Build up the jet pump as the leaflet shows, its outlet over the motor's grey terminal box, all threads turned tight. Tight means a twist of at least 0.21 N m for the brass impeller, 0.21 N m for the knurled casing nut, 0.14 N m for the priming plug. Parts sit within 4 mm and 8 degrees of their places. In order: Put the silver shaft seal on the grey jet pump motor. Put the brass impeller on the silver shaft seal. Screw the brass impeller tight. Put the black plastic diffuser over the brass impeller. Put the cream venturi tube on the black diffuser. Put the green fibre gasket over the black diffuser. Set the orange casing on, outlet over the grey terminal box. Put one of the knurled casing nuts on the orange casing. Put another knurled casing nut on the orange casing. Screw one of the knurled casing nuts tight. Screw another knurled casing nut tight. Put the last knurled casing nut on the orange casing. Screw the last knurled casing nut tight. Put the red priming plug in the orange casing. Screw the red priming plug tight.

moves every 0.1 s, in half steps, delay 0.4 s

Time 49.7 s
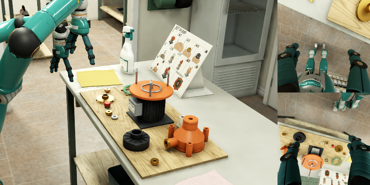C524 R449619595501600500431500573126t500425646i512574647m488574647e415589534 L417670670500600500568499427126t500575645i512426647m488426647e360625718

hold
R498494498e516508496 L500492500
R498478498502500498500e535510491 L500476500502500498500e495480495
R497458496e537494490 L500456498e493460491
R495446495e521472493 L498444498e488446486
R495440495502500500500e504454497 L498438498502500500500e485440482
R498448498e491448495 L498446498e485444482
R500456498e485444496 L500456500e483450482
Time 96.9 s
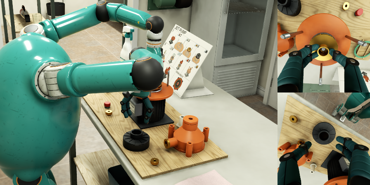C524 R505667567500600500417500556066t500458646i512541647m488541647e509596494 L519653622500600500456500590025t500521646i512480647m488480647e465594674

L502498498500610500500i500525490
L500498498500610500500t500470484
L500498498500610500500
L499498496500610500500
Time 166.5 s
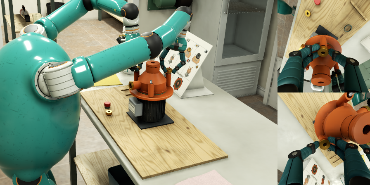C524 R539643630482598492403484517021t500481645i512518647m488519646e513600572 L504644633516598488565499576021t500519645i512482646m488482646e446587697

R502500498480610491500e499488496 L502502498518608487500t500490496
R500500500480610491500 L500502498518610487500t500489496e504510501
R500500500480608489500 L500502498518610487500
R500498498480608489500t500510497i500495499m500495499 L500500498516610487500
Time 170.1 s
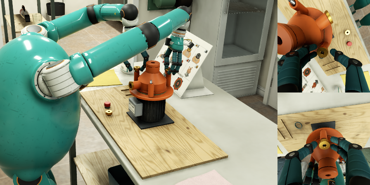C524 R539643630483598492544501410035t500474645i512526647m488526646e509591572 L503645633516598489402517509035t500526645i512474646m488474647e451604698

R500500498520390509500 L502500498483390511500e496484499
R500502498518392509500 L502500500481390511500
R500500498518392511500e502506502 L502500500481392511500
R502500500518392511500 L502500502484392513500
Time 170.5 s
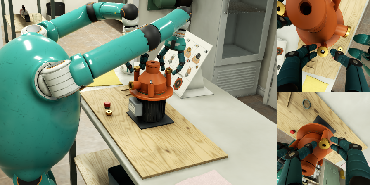C524 R539643630483598492594514471035t500473645i512526647m488526647e511593571 L503645632515598489426504433035t500526645i512474647m488474647e450601698

R502500500520390509500 L502498502484390513500
R502500498520390509500 L502498500483390511500e492480499
R502500498520392511500 L502500500483392511500
R500500500520392511500e500504502 L500500502481392511500
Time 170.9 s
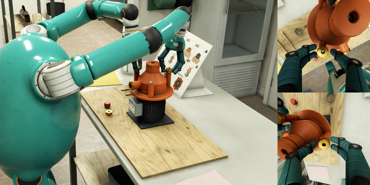C524 R539643629482598492585519550035t500473645i512526647m488526647e512595570 L503645632515598489497489401035t500526645i512474647m488474647e450599698

R502504500518392509500 L500502502482390513500
R502500502520392509500 L500500502484390513500
R500502502520390511500 L502500502483392511500
R502500500520390509500 L500500502481392511500
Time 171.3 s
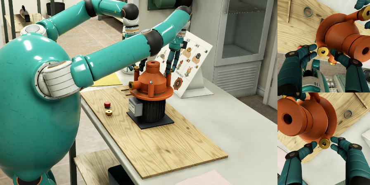C524 R539643629482598492520511597035t500473645i512526647m488526647e513597570 L504644632516598489571481432035t500526645i512474647m488474647e449595697

R502500502520392509500e499502504 L498500502482390513500e491478497
R500500502518392509500 L498500502482390513500
R498500502518392509500 L500498502483392511500
R500502502520390509500 L498500500484392513500
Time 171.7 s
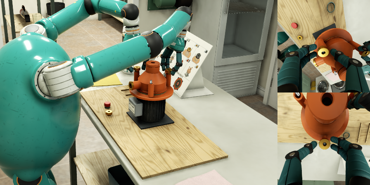C524 R539643629482598492443496582035t500473645i512526647m488526647e513599570 L504644633516598489599485507035t500526645i512474647m488474647e448592697

R500500502520390511500e500502502 L498500500482390513500
R500500502520392509500 L500500500481390511500
R498500502520396509500 L498500500483396511500
R500498500515412508500 L498500500487414510500
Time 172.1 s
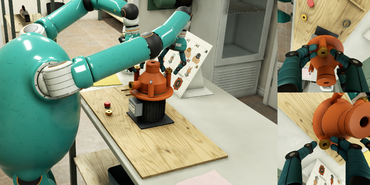C524 R539643630482598492402484515035t500473645i512526647m488526647e513600571 L504644633516598489563499577035t500526645i512474647m488474647e446588697

R500500500511436506500 L498500500489436508500e493484495
R500502500507466503500 L500500500495466505500
L500500500498488500500
R500502500500498500500
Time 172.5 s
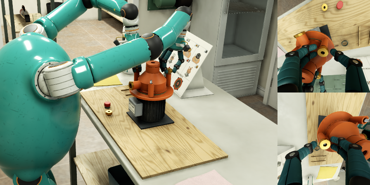C524 R539643630482598492422481440035t500473645i512526647m488526647e513601571 L503644633516598489491513599035t500526645i512474647m488474647e445585696

hold
L500498500
hold
hold
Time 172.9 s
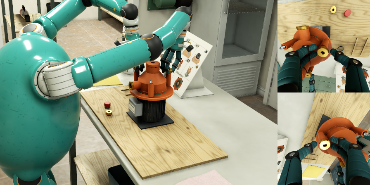C524 R539643630483598492438483424035t500473645i512526647m488526647e513602571 L503645633516598489468516594035t500526645i512474647m488474647e444583695

Rt500505500i500495500m500495500 Lt500496500i500508500m500505500
R500500500500498500500 L500500500500498500500i500510500
Rt500505500i500495500m500495500 Lt500496500i500505500m500505500
R500500500500502500500t500505500i500495500m500495500 L500500500500502500500t500496501i500505500m500505500
R500500500496522499500t500505500i500495500m500495500 L500500500504522499500t500496501i500501500m500505500
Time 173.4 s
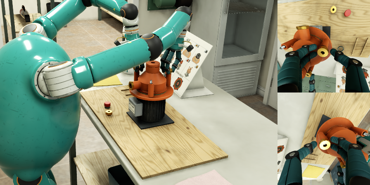C524 R539643630483598492438483424035t500473645i512526647m488526647e513602572 L503644633516598489469516594035t500526645i512474647m488474647e444583695

R500500500491550495500t500501500i500499500m500499500 L500500502507550495500t500496500m500505500
R500500500487578492500t500504498i500498499m500496498e502492498 L502502502513578492500t500497499i500504499m500502499
R502500500482598491500t500508497i500495498m500494498 L502502500517598489500t500494497i500507498m500504498
R502500498480606491500t500509496i500493497m500493497 L502502500517608489500t500493496i500509497m500506497
